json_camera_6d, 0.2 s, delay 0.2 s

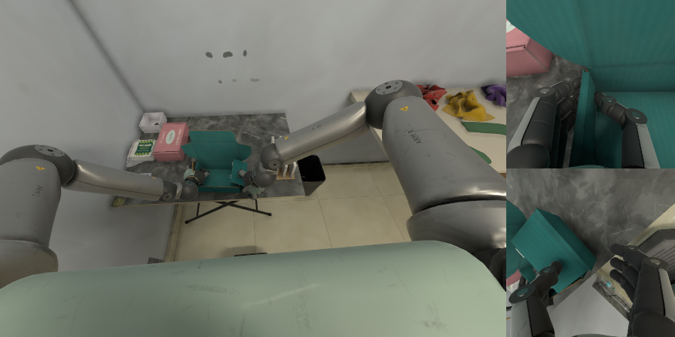R -23 74 747, -25 22 94, 64 77 -1, 74, tips 0 -54 144, 23 38 146, 0 38 146, -23 38 147. L -274 4 857, -10 -34 93, 98 13 16, 4, tips 0 12 142, 23 -14 146, 0 -10 145, -23 -4 148. Camera 753, 0 -55 -84
{"right": {"position": [-0.023, 0.074, 0.747], "rotation": [0.726, -0.601, 0.335, 0.641, 0.768, -0.009], "gripper": 0.074, "thumb": [0.000, -0.054, 0.144], "index": [0.023, 0.038, 0.146], "middle": [0.000, 0.038, 0.146], "ring": [-0.023, 0.038, 0.147]}, "left": {"position": [-0.274, 0.004, 0.857], "rotation": [0.180, -0.929, -0.323, 0.978, 0.135, 0.159], "gripper": 0.004, "thumb": [0.000, 0.012, 0.142], "index": [0.023, -0.014, 0.146], "middle": [0.000, -0.010, 0.145], "ring": [-0.023, -0.004, 0.148]}}

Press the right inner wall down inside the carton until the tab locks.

{"right": {"position": [-0.018, 0.061, 0.762], "rotation": [0.550, -0.763, 0.340, 0.750, 0.630, 0.201], "gripper": 0.061, "thumb": [0.000, -0.040, 0.145], "index": [0.023, 0.038, 0.146], "middle": [0.000, 0.038, 0.146], "ring": [-0.023, 0.038, 0.147]}, "left": {"position": [-0.275, 0.007, 0.862], "rotation": [0.185, -0.919, -0.348, 0.978, 0.139, 0.153], "gripper": 0.000, "thumb": [0.000, -0.006, 0.133], "index": [0.023, -0.001, 0.141], "middle": [0.000, 0.000, 0.141], "ring": [-0.023, 0.013, 0.139]}}
